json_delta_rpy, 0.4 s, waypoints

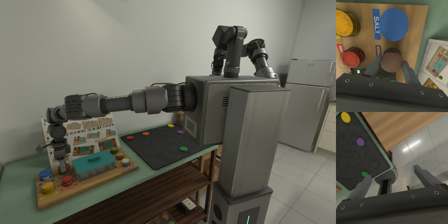R 560 -280 1178, 0 0 -100, 0 -100 0, 110. L 343 766 840, 0 0 -100, 99 16 0, 55. Base. Camera -564 490 1402, 90 -31 -30, -31 -95 3

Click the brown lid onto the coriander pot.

{"right": {"position": {"x": 0.2, "y": 0.3, "z": 0.1}}, "left": {"position": {"x": 1.0, "y": -0.7, "z": -13.6}, "rotation": {"roll": -0.1, "pitch": 0.0, "yaw": -0.2}, "grip": 0.40}}
